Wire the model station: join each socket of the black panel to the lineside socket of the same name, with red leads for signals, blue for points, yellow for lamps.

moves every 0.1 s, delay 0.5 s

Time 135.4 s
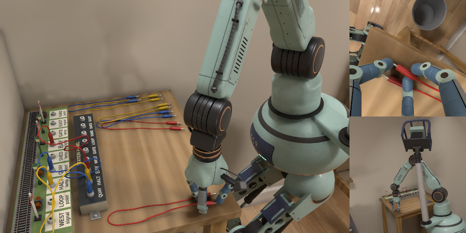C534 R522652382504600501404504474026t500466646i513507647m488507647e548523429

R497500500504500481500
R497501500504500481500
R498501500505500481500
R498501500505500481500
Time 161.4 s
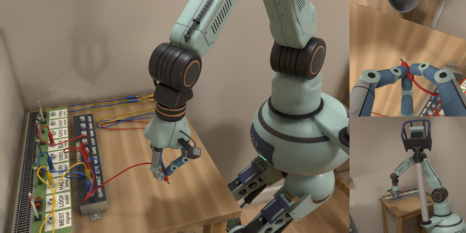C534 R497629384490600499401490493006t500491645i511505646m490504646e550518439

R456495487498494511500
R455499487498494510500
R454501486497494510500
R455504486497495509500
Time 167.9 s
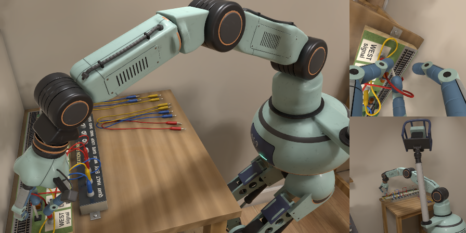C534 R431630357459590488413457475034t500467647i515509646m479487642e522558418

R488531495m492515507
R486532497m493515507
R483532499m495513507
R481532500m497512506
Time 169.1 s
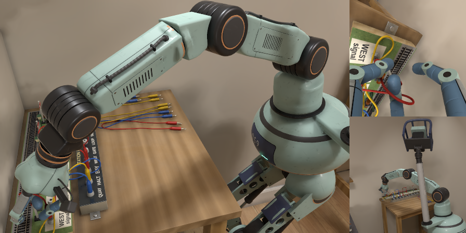C534 R429633357452587491416451476030t500467647i515509646m493482625e522560417

R494509499499498499500
R495508499m497504505
R496507500
R497507500
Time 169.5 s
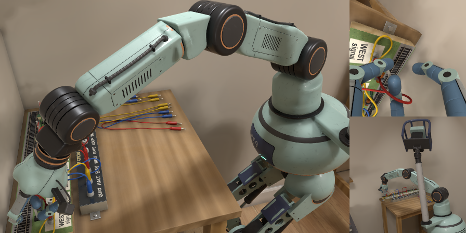C534 R429633357452587493416451477030t500466647i515509646m492483625e522559416

R498506500
hold
R498505500m497503504
R499504500
R499503501
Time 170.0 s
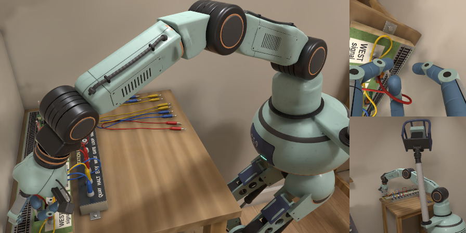C534 R429633357452587492416452476030t500466647i515509646m493483624e522559417

R499503501
R499502501
R499499501
R499496501
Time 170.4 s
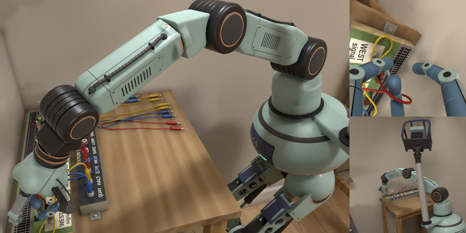C534 R429633357452587492416452476030t500466647i515509646m493483625e523558417

R499494501
R500492501
R500491500
R500492500
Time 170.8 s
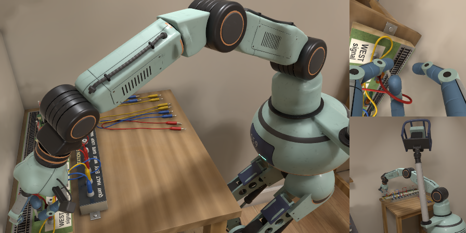C534 R429632357452588491416452476030t500466647i515509646m492484625e523557417

R500495500
R500498500
hold
hold
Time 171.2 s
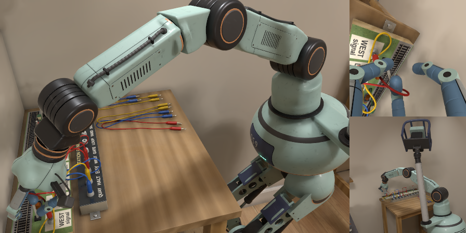C534 R429629357453588491416452476029t500466647i515509646m490486628e523556418

Rm507506503
Rm499510507
Rm499510507
Rm498511507
Rm501510505
Rm501508504
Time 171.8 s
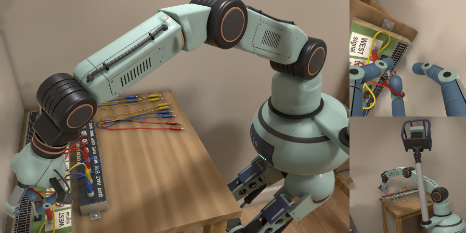C534 R429628357453588491416452476029t500466647i515509646m490486628e523556418

Rm499506504
Rm498504504
Rm497504504
Rm497503504
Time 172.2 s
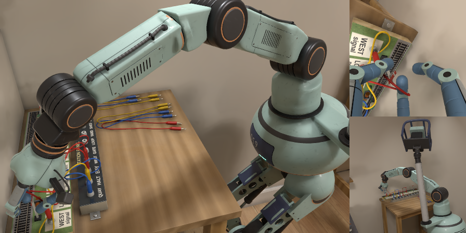C534 R429628357453588491416452476024t500466647i515509646m491497636e523556418

Rm497503504
Rm497503503
Rm498503502
hold
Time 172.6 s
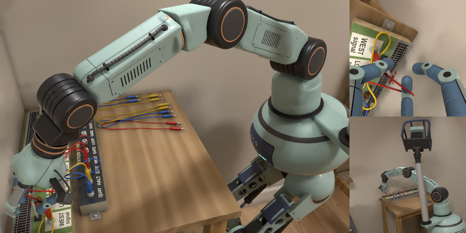C534 R429628357453588491416452476026t500466647i515509646m489505642e523556418

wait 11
R504499501500500498500
R508499503500500496500
R510498504501500495500
R511499505501500493500
R512499506501500491500
R511500507501500490500
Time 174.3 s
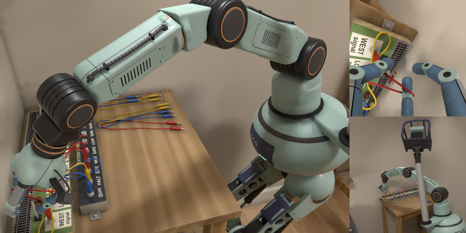C534 R429628357453588491416452476029t500466647i515509646m485507646e523556418

R507503508501500490500
R503507509501500491500
R500510508501501491500
R498512507501501492500
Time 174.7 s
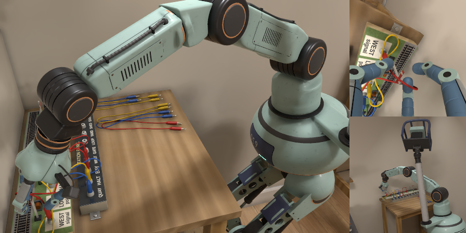C534 R433627359460591492412459476029t500466647i515509646m485509646e524554419

R499513505
R502511502
R502506501
hold
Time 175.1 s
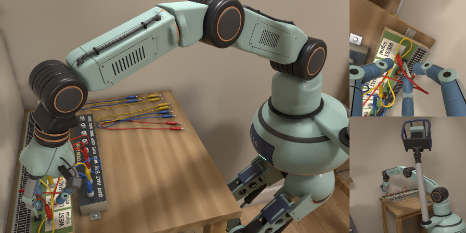C534 R437628362473596493407472475029t500466647i515509646m485509646e521556420

R500501500500500499500
hold
R500500500
hold
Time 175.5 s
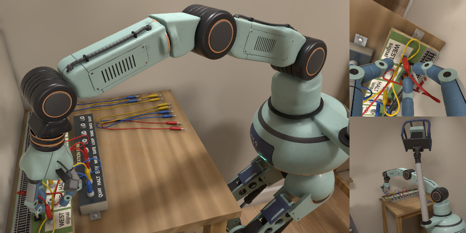C534 R437634364480598495405479476029t500466647i515509646m485509646e519562420

hold
R500501500
hold
R500500500
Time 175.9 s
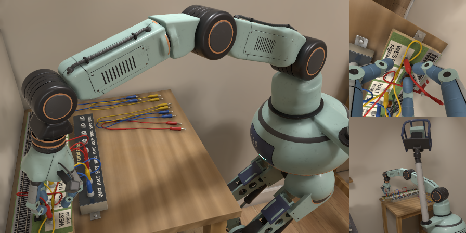C534 R437634364481598494405480476029t500466647i515509646m485509646e518562420

R499499500
hold
R500500500
hold
Rt500511500
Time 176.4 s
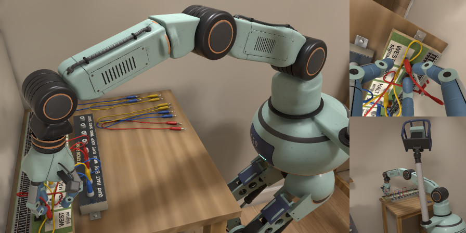C534 R437634364481598494405480476029t500466647i515509646m485509646e518562420

Rt500510501
Rt500511500
Rt500509499
hold
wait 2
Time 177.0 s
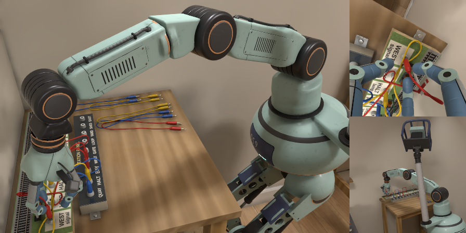C534 R437634364481598494405480476029t500467647i515509646m485509646e518562420

hold
hold
hold
Rt500505500i496498500m504498500
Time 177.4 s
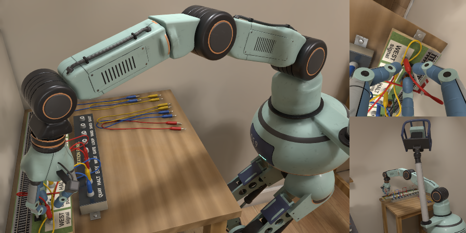C534 R437634364481598494405480476019t500481647i515509646m485509646e518562420

hold
R500501500m504498500
Rt500505500i496498500m504497500
Rt500504499i495497498m505497498
Rt500517491i479488486m521488486
Rt500506497i492495495m509495495
Rt500514492i482490487m518490487
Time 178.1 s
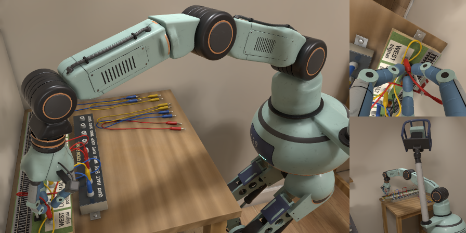C534 R437634364481598494405480476011t500487646i512507646m488507647e518562420

Rt500521486i473485477m527485477
Rt500523484i472484475m529484475
Rt500520487i474485479m526485479
Rt500516490i479488484m521488484
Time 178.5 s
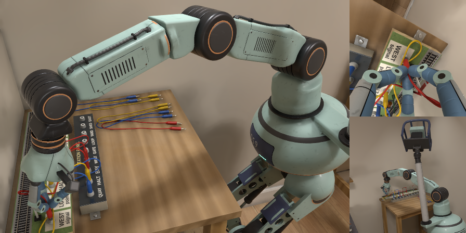C534 R437634364481598495405480476001t500492645i508504645m493504645e518562420

R500501500t500512493i483491489m517491489
R500504500t500508496i488493493m512494493
R500507500t500504498i493496496m507496496
R500510500
R500512500t500506497i491495495m509495495
R500514500t500507497i490494494m510494494
R500516500t500507496i489493493m511493493
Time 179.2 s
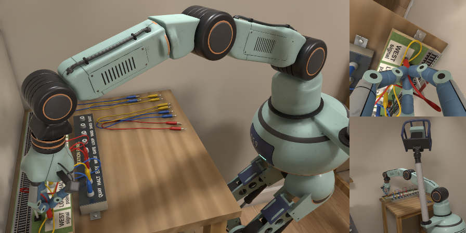C534 R437634364481598494405480476000t500493645i508504645m493504645e518563420

R500518500t500508496i488492493m512493493
R500517500t500509495i487492492m513492492
Ri486491491m514491491
R500516500t500510495i485490491m515490491
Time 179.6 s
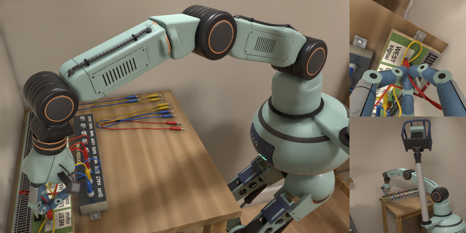C534 R437635364480598494405479476001t500493645i508505645m493505645e518562420

Ri484489490m516490490
Rt500511494i483489489m517489489
R500515500i482489489
R500510500t500507496i487491492m513491492
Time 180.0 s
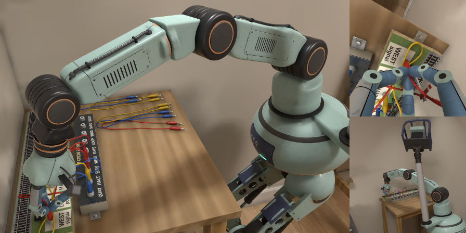C534 R437637364479598494405478476001t500493644i508506645m493505645e518563420

R499503501t500499500i496497498m503497498
R500497501t500492503i504501502m495502502
R501491500t500491503i505502502m493503502
R501491500t500491502i505503502m493504502
Rt500496501i503502501m496502501
Rt500499500
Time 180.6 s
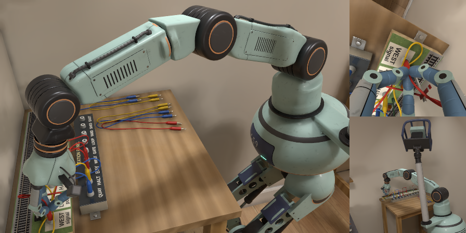C534 R437637364480598494405479476001t500494644i508506645m493505644e518563420

Rt500501500
Rt500492500i501501500m499500500
Rt500482500
hold
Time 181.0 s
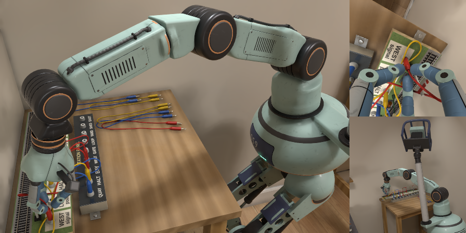C534 R437634364480598494405480476013t500485647i512507646m488507646e518562420

hold
hold
hold
hold
hold
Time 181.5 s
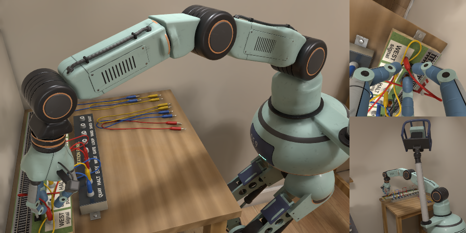C534 R437634364481598494405480476022t500476647i514509647m486508647e518562420

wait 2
R499485500
R498470502
R503466513
R509469526
R515479537
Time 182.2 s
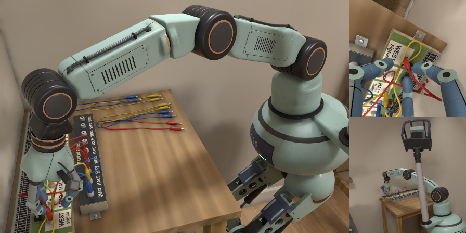C534 R437634364481598494405480476029t500466647i515509647m485508647e518562420

R518491543501499498500
R519497545501498497500
R519499546501499497500
R519500546501499497500
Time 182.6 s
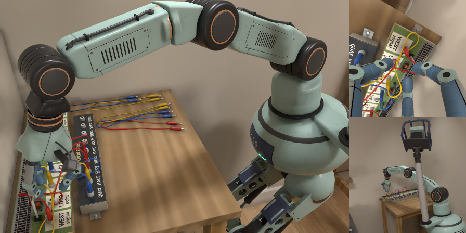C534 R438622368480598494405480476029t500466647i515509647m485508647e520558421

R520500545501499497500
R520500546501499497500
R519501545501498497500
R519503545502498496500
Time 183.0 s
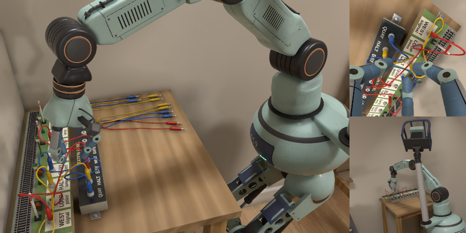C534 R446618387482598494405482474029t500466647i515509647m485508647e527537434

R519505546502499496500
R519507545501499497500
R518508545501499497500
R518510545502499497500
